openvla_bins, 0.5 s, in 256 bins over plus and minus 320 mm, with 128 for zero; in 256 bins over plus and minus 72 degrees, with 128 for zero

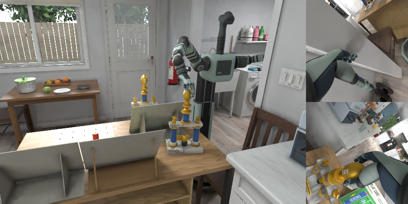R 206 -48 1154, -1 94 35, 48 31 -82, 58, tips 13 4 104, 20 74 106, 5 74 105, -8 34 56. L 997 -141 1738, 0 94 34, 37 -32 87, 81, tips 13 10 103, 18 -89 104, 3 -90 105, -11 -90 102. Base. Camera 1507, 1 -94 -34

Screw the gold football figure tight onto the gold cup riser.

128 128 128 128 96 117 162 128 130 128 128 127 128 128 126 128 128 128 128 128 128 128 128 128 128 255 128 128 128 128 128 128 128 128 128 128 128 128 128 128 128
